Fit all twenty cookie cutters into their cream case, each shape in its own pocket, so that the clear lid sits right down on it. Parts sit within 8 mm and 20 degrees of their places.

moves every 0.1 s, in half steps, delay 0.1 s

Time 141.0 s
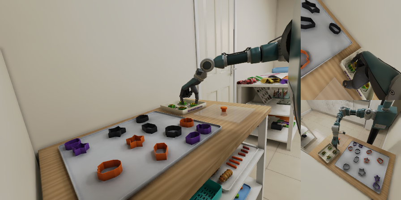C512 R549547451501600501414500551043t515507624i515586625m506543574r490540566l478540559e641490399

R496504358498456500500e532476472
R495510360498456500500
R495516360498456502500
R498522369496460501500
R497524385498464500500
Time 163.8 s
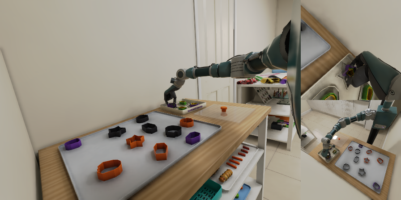C512 R527558492500600500425499566019t515522624i515569625m507545562r490543555l478542551e601505415

R499504496
R498504498
R500502498t500511498i502488497
hold
hold
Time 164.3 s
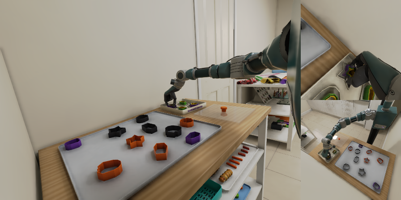C512 R527559492500600500425499566019t515522624i515568625m507545562r490543555l478542551e600506415

R501498496t500506499i500494499
R501500496t501500500i499500500
Rt501499500i500501500
Rt500499500i500502500
Rt500498500i500502500
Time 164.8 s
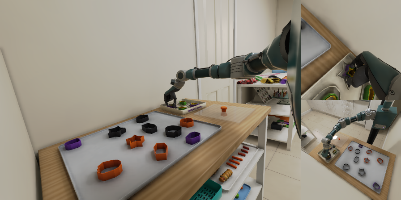C512 R527559492500600500425499566022t515520624i515570625m507545562r490543555l478542551e601506415

Rt500497500i500503500
Rt500492500i500509500m500499504r500498504l500498502
R499496496t500487500i500514500m500499506l501498503
R499482496i500513500m500501507r500498507l501498506
R499466496m500500506r500500504
R496450491m500500505r500500504l500499503e502480502
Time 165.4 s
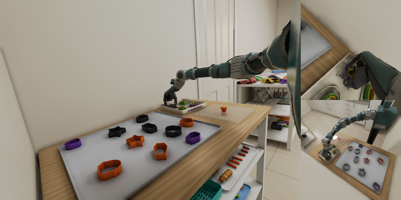C512 R527558492500600500425499566040t515509624i515584626m507544568r490541560l479540554e601506415

R487444483m500499504l500500502e499476504
R466454467r500500502l500500502
R443470448498500502500r500500502
R420486429495502503500
R409494416495502503500r500499501
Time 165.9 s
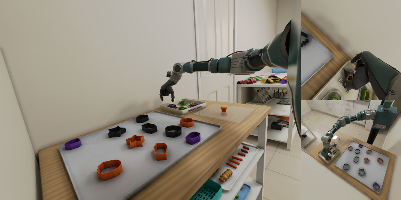C512 R519547486499600500425499566044t515506624i515587626m507543574r490541565l479539559e601501416

R402498411497502504500r500499501
R402498411497502504500e454500503
R402500411495502503500
R402496411495502505500
R402498411495500505500
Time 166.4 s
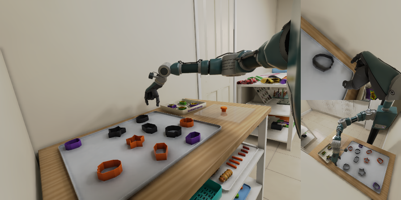C512 R493547463496600496426499568044t515506624i515587626m507543574r490540566l479539559e590502417

R401498413497500504500
R401498413497502504500
R402498411495502503500e420502484
R401498413495502505500e416500479
R401498413497502505500e416504473
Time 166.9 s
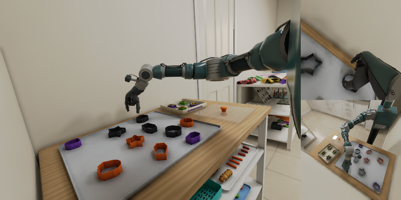C512 R466547440492599492427500568044t515506624i515587626m507543574r490540566l479539559e570504414

R404500411497502504500e409506465
R401498413497502504500e407504457
R401500413495502503500e406502449
R402504411495500505500e405500442
R403512413497500505500e407502432
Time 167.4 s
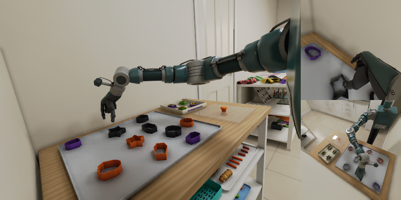C512 R438547416489599488428500570044t515506624i515587626m507543574r490540566l479539559e545505404

R405518416497502504500e408500420
R414522422497502504500
R427520434497502504500
R450516453e450492435
R469510469500500502500e468486455
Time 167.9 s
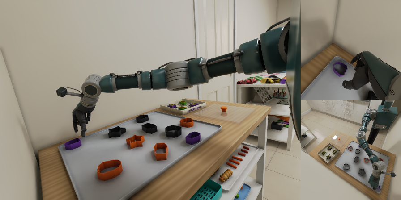C512 R414552395486598485429501570044t515506624i515587626m507543574r490540566l479539559e522505383

R486502487
hold
R502498498
hold
hold
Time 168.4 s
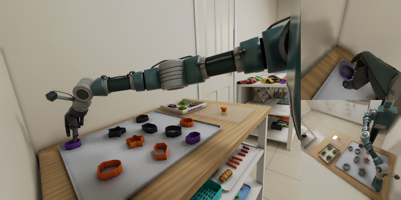C512 R409553392485598484429500570044t515506624i515587626m507543574r490540566l479539559e518503378

hold
hold
R504500499
hold
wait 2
R502512498500500502500t500503500i500498500
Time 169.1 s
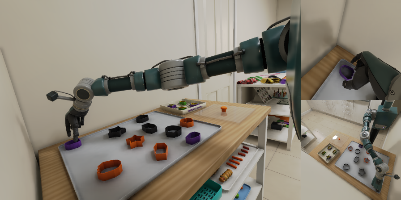C512 R409553392485598484429500571044t515506624i515587626m507543574r490540566l479539559e518503378

R502524500t500505500i500496500
R502528500500502502500i500496500
R501522496t500504500i500496500
R503516496t500504500i500495500
R502508498i500495500
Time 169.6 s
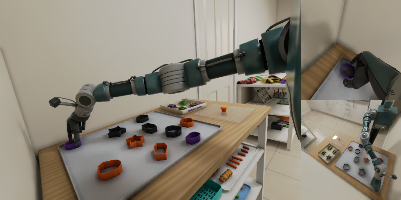C512 R409559392483597484430500571036t515511624i515582626m507543574r490540566l479539559e519506377

Rt500503500i500495500
Rt500503500i500495500
Rt500504500i500494500
Rt500504500i500494500
Rt500501500i500498500
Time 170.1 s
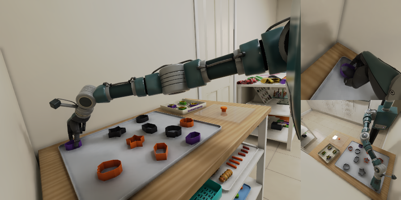C512 R409560393483597484430500571028t515515624i515574626m507543574r490540566l479539559e519507377

Rt501505500i501495499m500500499r500500499
R503496496t501510499i501490498m500500497r500500497l500500498
R503484496t501512498i501489497l501500497
R502468498t501512498i501490498m500500497r500500497
R506450501t501513498i502488498m500500497r500500497l501501497
R512444502500502500500m500500497r500500497e506464520
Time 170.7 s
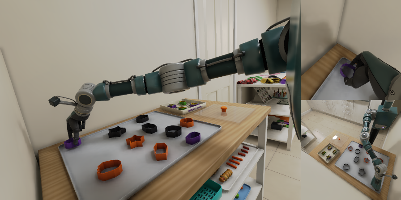C512 R409557393483597484430500571027t515516624i515573625m507544571r490540563l479539557e519505378

R534454515500510500500m500500497r500500497l500500498e522472541
R557470530500520498500m500500497r500500497l500500498e544488556
R585486546500530498500e563500570
R605496556500536500500m500500497r500501498l500501498e576500577
R616500564498540500500e585502572
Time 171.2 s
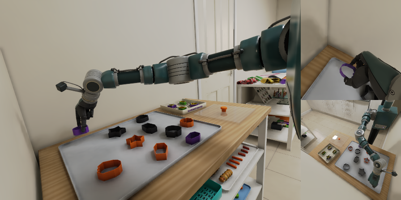C512 R421546399482597487440499580027t515517624i516573625m507544566r490540559l479540553e529500391

R618500564498540500500e582502561
R618502564500542498500m500501498r499501499l500501499e585500554
R618502564500542498500e579502544
R617500566498542498500e582500539
R618500564498542498500r500501499e581498533
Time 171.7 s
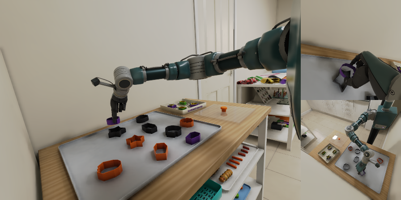C512 R452547417477597495474499597027t515517624i516573625m507544563r490541557l478541551e552500408

R618500564500542498500e582502527
R618500564500542498500e577498522
R617500566498542498500
R615500566498542498500
R615500566500542498500e578490509
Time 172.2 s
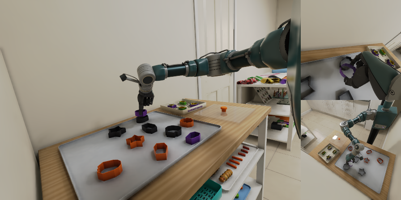C512 R484547436477597503513500599027t515517624i516573625m507545562r490542556l478542551e575499416

R616500564500542498500e572484506
R616498564500542500500e571490502
R613498566500542498500e570496498
R612498563500540498500e560498496
R606500560500538498500e554496495
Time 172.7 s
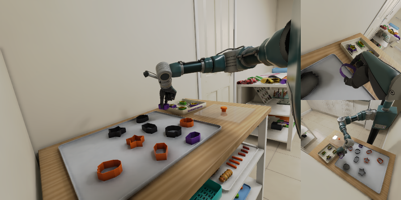C512 R516547455480597511550500586027t515517624i516573625m507545562r490542556l478542551e595497417

R595500554500534500500
R581496545500530500500
R559498532500522498500
R539498520500514498500
R522500511500508500500
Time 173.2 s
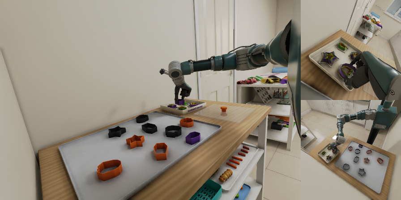C512 R540547469485597516573500568027t515517624i516573625m507545562r490542556l478542551e606497415

R511504504500504500500
R504510499
R501514496
R499516496
R498516498t502512498i500488498r500501499
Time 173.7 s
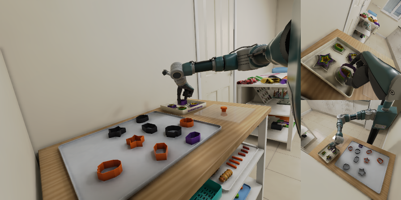C512 R543549470486598516576500565027t515517624i516573625m507545562r490542556l478542551e608497415

R498510498
R501504496
R501500496
hold
hold
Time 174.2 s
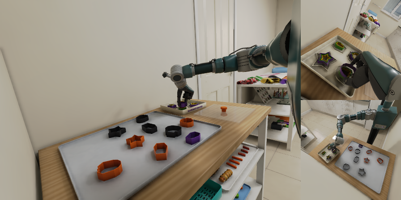C512 R543552470486598517576500565027t516517624i514573625m507545562r490543556l478542551e607498415

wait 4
R498498498t499512499i502487498
hold
R499498496
hold
hold
